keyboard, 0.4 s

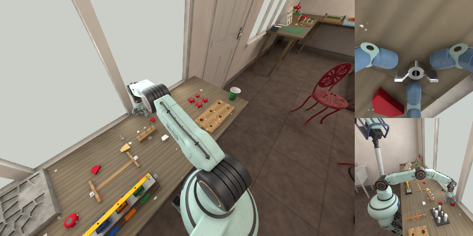R -280 724 629, 0 100 0, -78 0 62, 40, tips 0 -27 132, 24 14 132, -24 14 133. Base. Camera 725, 0 78 63, 100 0 0

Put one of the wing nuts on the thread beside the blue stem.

> f2 x1
